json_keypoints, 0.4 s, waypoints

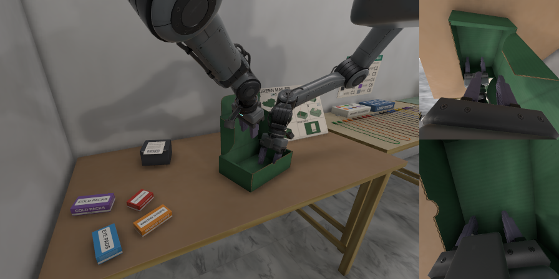R 294 52 18, 0 27 -96, 100 1 0, 56. L 306 168 196, 26 -47 -84, 96 2 28, 35. Base. Camera -126 685 461, 72 -56 -41, -62 -78 -1
{"right": {"points": [294.5, 20.0, 133.6, 256.6, 51.7, 17.9, 332.2, 52.1, 18.0]}, "left": {"points": [274.7, 225.1, 297.3, 331.9, 169.0, 203.9, 279.4, 167.6, 188.5]}, "base": [0.0, 0.0, 0.000]}

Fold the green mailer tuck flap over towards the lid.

{"right": {"points": [291.8, 17.3, 124.9, 254.1, 48.4, 8.9, 329.7, 48.6, 9.0]}, "left": {"points": [301.1, 213.3, 388.9, 353.3, 154.8, 291.4, 283.8, 153.2, 280.6]}, "base": [0.0, 0.1, 0.000]}
